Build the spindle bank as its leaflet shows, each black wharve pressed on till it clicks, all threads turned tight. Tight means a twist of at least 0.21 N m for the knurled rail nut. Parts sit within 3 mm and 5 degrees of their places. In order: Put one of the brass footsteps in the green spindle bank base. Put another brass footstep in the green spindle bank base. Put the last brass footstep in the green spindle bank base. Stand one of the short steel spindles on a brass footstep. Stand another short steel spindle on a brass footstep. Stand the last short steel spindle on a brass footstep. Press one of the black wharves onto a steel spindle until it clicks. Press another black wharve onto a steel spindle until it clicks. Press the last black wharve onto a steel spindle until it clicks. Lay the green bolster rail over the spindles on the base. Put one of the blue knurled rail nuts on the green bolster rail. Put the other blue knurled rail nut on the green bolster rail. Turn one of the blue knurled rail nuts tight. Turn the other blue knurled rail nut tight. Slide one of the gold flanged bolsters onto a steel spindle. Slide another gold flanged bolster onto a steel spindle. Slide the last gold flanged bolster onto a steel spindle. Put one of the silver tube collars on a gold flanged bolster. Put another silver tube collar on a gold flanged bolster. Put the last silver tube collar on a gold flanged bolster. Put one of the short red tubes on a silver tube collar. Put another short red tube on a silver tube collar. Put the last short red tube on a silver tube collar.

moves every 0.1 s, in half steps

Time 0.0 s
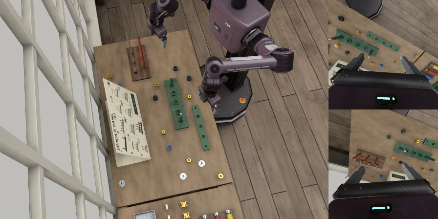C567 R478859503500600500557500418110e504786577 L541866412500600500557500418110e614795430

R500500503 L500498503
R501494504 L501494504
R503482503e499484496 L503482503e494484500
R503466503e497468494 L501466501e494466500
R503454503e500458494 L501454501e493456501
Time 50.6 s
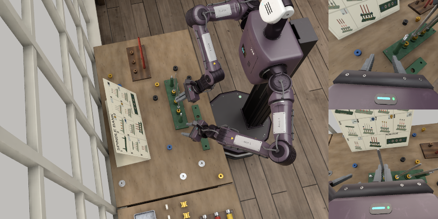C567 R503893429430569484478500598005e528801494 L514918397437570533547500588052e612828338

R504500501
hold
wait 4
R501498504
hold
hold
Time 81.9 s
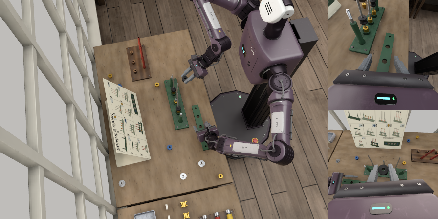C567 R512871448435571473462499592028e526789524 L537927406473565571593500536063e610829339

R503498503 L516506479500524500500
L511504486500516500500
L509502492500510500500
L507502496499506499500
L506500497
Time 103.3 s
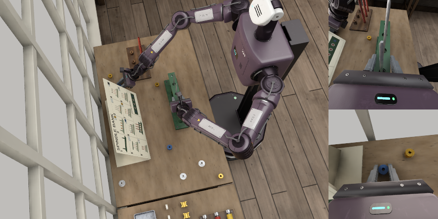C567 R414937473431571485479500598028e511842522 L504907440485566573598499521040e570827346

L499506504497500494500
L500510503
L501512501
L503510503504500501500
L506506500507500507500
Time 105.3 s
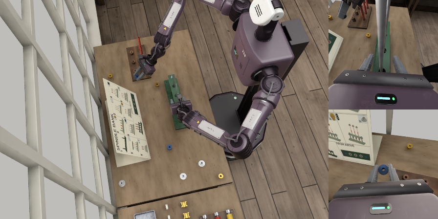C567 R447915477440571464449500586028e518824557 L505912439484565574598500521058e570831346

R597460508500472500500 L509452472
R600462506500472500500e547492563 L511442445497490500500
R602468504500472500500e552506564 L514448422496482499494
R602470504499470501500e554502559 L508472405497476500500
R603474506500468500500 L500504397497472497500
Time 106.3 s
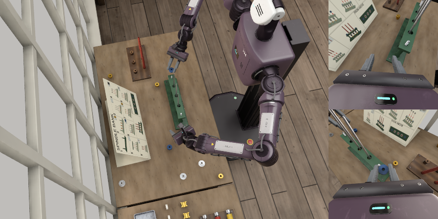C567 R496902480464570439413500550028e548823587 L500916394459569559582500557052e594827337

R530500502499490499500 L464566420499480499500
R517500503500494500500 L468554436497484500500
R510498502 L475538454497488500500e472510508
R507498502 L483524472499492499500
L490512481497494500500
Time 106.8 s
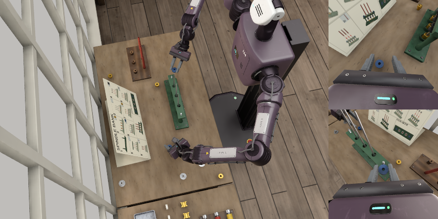C567 R500902480467570437412500547028e551824588 L493928380453571553575500566052e587831339

L497506491
L499502496
hold
hold
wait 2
L503498500
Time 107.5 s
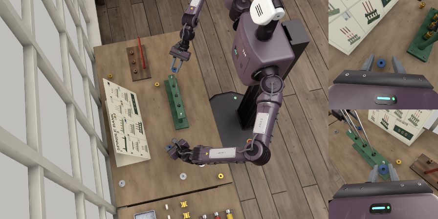C567 R500902480467570437412500547028e551824588 L492929379452571552574501567052e587832339

L506498500
hold
hold
hold
R493500487500498500500 L501512496501500499500
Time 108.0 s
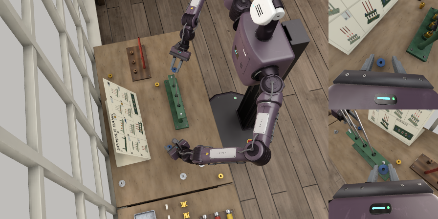C567 R499903480467570437412500547028e551824588 L493929379452571552574500567052e587832339

R486502474501498499500 L502528493
R483504469 L500534494
R485504473 L500530497501500501460
R492502483 L501520499501498501460
R497500491 L503510500500500500460
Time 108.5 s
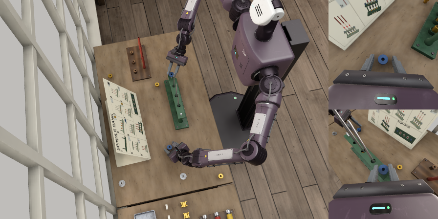C567 R495904473468571437411500546028e541823583 L492937378452570553574499568052e584835341

R501502499
R501506501 L501500501500500500460
R501514501 L501500501500500500465
R501520501
R501518501
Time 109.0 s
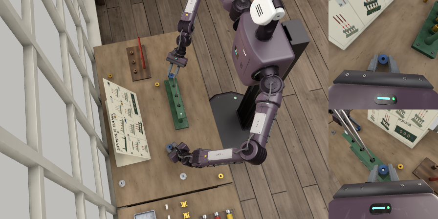C567 R495907473468571437411500546028e540824582 L493937378453571553574499567029e584836341

R501508501
R501502501
hold
hold
R500502500500500500520 L504478504500498500500
L508454511500496500500
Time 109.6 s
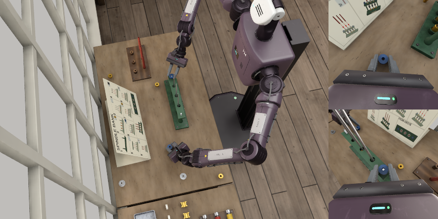C567 R496908473468571437411501546028e540825581 L493936378453571553574499568029e585835340

L519442531499494501500
L532442550500492500500
L539444560500492500500
L543446564500492500500
L543448564501492501500
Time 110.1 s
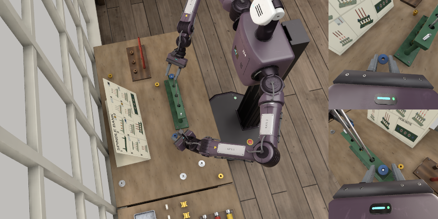C567 R495908473468571437411500546048e539825581 L500922389449571549569500572029e597829337

R503494506 L543450564501492501500
R510480516 L542448563500492500500
R515466527497496500496 L539448560500492500500
R514470526490488504500 L535452553500494500500
R510482519483478508500 L529462541500494500500
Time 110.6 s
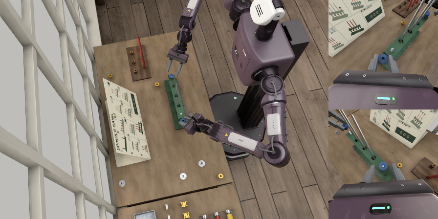C567 R497903477469569434410501543048e547824586 L512907407445571544563500578029e606827336

R504496510480474508500 L519474529
R497504503479474507500 L511484517500498500500
R496510499479474507500 L507490510
R497510497479474507500 L506494506
R499508501479474504500
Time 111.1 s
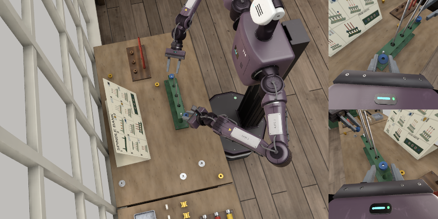C567 R497904478484552416402500519044e549826587 L515903412444571543561500579029e607826336

R499508501477474503500
R499508501477474503500
R499506501479474501500 L501498501
R497504503479474501500
R499504504479474498500
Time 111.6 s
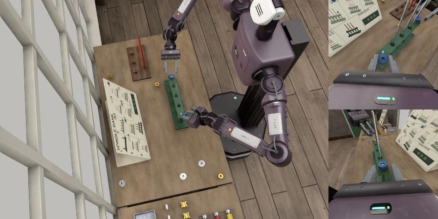C567 R496906479506533406400500494044e540830581 L515903412444571543561500579029e607826336

R501504504482478498500
R503502503487482498500
R501500501490488498500
R500500500493494498500
R503500500497496500500
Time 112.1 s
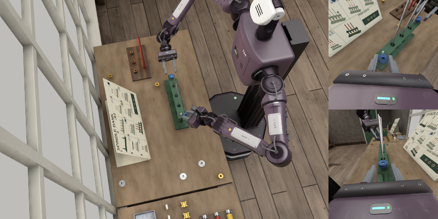C567 R495907479520522405402500480044e535835576 L515903412444571543561500579029e608826336

hold
R501498501
hold
hold
hold
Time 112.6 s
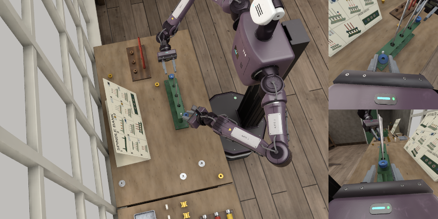C567 R495907480521521405402500478044e535835576 L515903412444571543561500579029e608826336

L491500508503500500500
L480500517
R501500499499500499500 L476502518
L477502517e458496502
R503498500 L484502513e465494504
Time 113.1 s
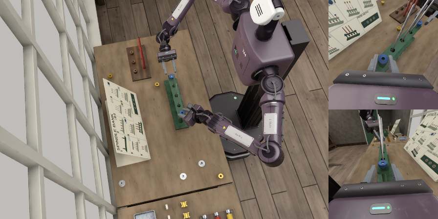C567 R495907479521521405402500478044e534835576 L510903415444570544561499579029e600826336

L493500507e480500503
R504498501 L500504503
L503508500
L503514500
L503518500
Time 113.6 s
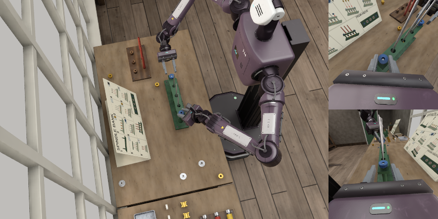C567 R495907479521521405402500478044e535835576 L508906416444570544561499579029e597827336

L501516499
L503508500
L503502500
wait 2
L501502499500500500520
hold
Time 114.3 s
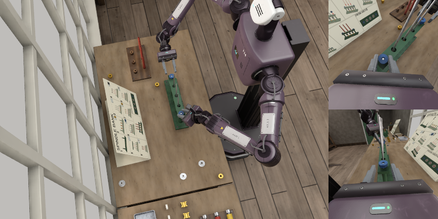C567 R495907479521521405402500478044e535835576 L508908417444570544561499579029e596828337

hold
hold
hold
hold
L510488496
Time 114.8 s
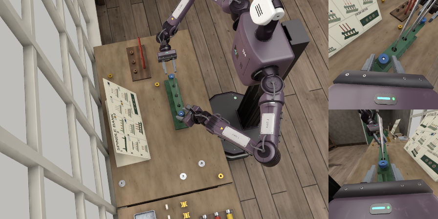C567 R495907479521521405402500478044e535835576 L508908416444570544561499579049e596828337

L523470486
L527464482504506504496
L520476486510518510500
L510490490513524516500
L500500494515526516500
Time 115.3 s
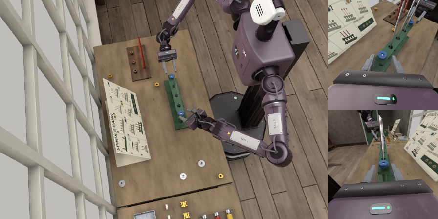C567 R495907479521521405402500478044e535835576 L513902413445562556571499570045e608826336

L497506497517526514500
L497510500517526514500
L497510500517526514500
L496508499518526513500
L497508497520526512500
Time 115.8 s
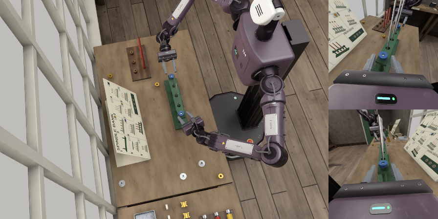C567 R495907479521521405402500478044e535835576 L511905412455544578587499550045e603829336

L499508499518526510500
L499506499518526510500
L500504497520526509500
L500504497518524507500
L500502497516520504500
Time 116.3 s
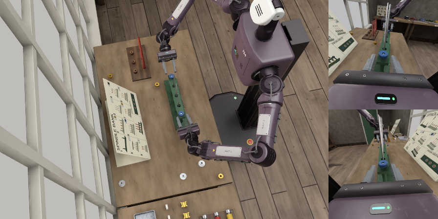C567 R495907479521521405402500478044e535835576 L510907411473526593596499528045e593834338

L501500499511514503500
L503500500508510503500
hold
L501500501501502501500
hold
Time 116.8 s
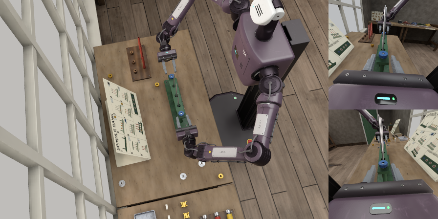C567 R495907479521521405402500478044e535835576 L510907411479521595598500522045e588837339

L501498499
hold
hold
hold
R506504483 L500506517500502500500
R507508470500500500494 L497510531500502500494
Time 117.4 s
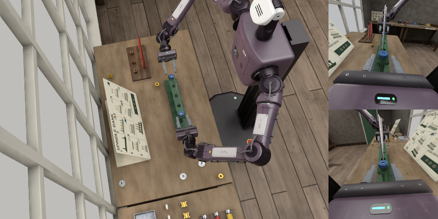C567 R496908478521521405402500478044e534836576 L510908412479521596598500521045e588837340

R500506472 L504506530
R490502479 L511500523
R499498470 L507500530
R503498458 L499500545
R505498448500502503500 L496498557
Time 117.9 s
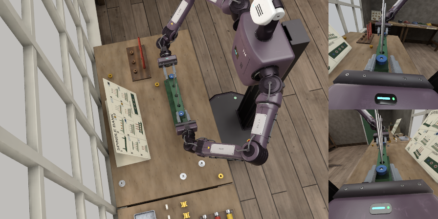C567 R496909469522521405403501477039e531838572 L509909420478521595598500522039e585839341

R508498451 L495498555
R517498472 L485498534e469508514
R525496497 L477500508e473504512
R518498524 L485498476e490500504
R501498544 L505498456
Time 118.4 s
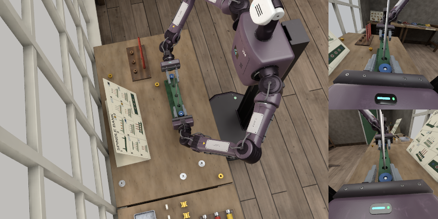C567 R500909465521521404402499479039e531838572 L506909426480521596598499520040e580840343

R498500552 L506498444
R495500552 L508498445
R485500531 L519498468
R477500505 L526498495
R485498476 L518498524
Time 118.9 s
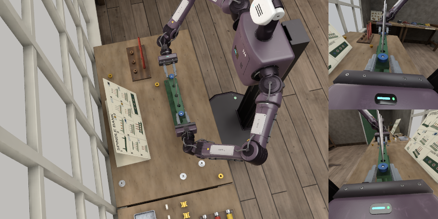C567 R496909474521521405402500478038e533837574 L509909417480521596598500521039e586838341

R503500458 L499498542
R505498448 L496500557
R508498451 L495500555
R517498472 L487498532
R524496496 L477498505
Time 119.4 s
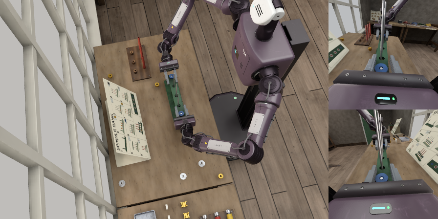C567 R498909463521521405402500478038e530839570 L507909427480521596598500521039e581840343

R518498524 L486498477
R502498545 L503498458
R498498552 L506498444
R497500551 L509498446
R485500531 L517498466
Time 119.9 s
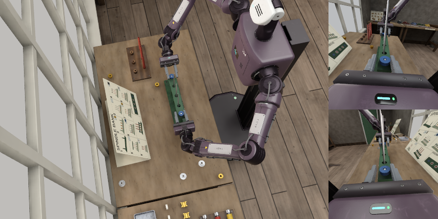C567 R498909473521521404402499478039e533837575 L508909418480521596598499521039e584839341

R477500505 L527498493
R485498476 L518498524
R502500456 L501498544
R505498448 L496498557
R508498451 L495500555
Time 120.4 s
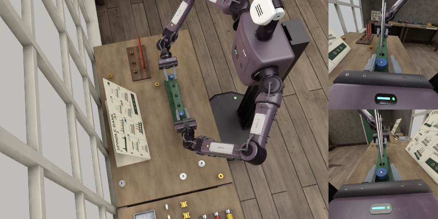C567 R497909467522521405403500478039e531839571 L509909423479521595598500522039e584839341

R517496472 L485498534
R525496497 L476498507
R518500524 L486498477
R501498544 L503498458
R498500552 L506498444
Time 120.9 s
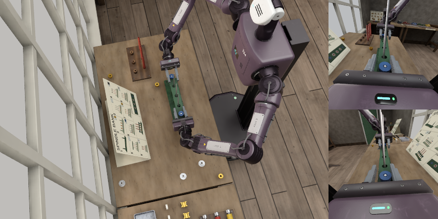C567 R499909467521521404402499478039e532838573 L506909423480521596598499521040e582840342

R497500551 L509498446
R485500531 L517498466
R477500505 L527498493
R485498476 L518500524
R502498456e479508476 L501500544
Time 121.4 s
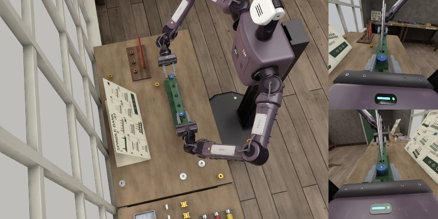C567 R496909472522521405403500478039e532838573 L510909418479521595598500522039e586838341

R505498448e479506476 L496500557
R508496451e482506479 L494498554
R516496471 L485498534
R524496496 L477498508
R518500524 L486498477
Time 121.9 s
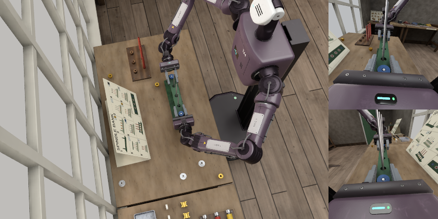C567 R499909463521521405402500478038e530838571 L506909427480521596598500521039e581840343

R504498544 L505498456
R498500552 L506498441
R497500551 L508498445
R485500531 L519498468
R477500505 L526498495
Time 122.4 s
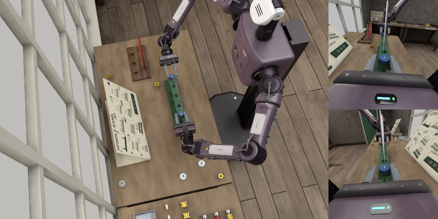C567 R497909474521521404402500478038e533837574 L509909416480521596598500521039e585838341

R485498476 L518500524
R502500456 L499500542e482504507
R506498446 L498500555e472508511
R508498451 L495500555e473510512
R517498472 L485498534e476512512
